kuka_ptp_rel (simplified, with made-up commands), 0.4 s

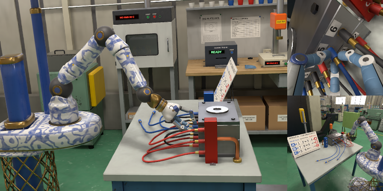R joints 7 40 -19 110 -46 -30 -140, 666 -176 954, 79 -5 -61, -61 3 -79, 15, tips 0 -17 145, 11 8 145, -14 7 145. Torso joints 560. Base. Camera 535 -1761 1525, -4 97 -26, 100 3 -6

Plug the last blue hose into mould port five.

PTP_REL {A1 -0.66, A2 -5.59, A3 -0.32, A4 4.25, A5 -1.82, A6 1.27, A7 0.65}
GRIP(38.6)
SET_thumb({thumb_x 0.0, thumb_y -5.4, thumb_z 0.1})
SET_index({index_x 9.7, index_y 4.5, index_z 0.7})
SET_middle({middle_x -6.8, middle_y 3.9, middle_z 0.7})
